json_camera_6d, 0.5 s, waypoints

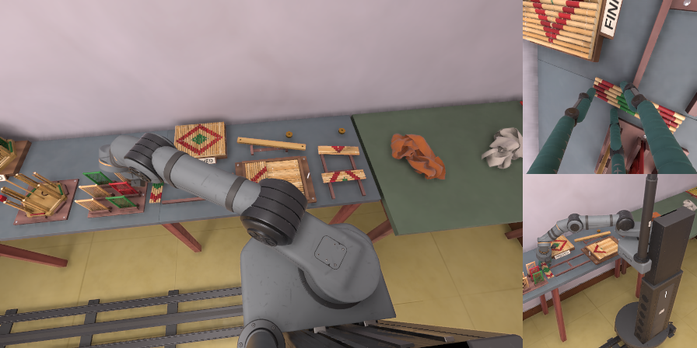R -421 -6 972, -2 13 99, 89 45 -4, 58. Base. Head -6 61. Camera 868, 0 -49 -87
{"arm": {"position": [-0.421, -0.006, 0.972], "rotation": [0.451, -0.884, 0.126, 0.892, 0.450, -0.037], "gripper": 0.058}, "base": [0.000, 0.000, 0.000], "head": [-0.108, 1.064]}

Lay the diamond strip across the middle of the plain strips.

{"arm": {"position": [-0.421, -0.005, 0.975], "rotation": [0.456, -0.882, 0.117, 0.890, 0.454, -0.039], "gripper": 0.045}, "base": [0.000, 0.000, 0.000], "head": [-0.109, 1.063]}
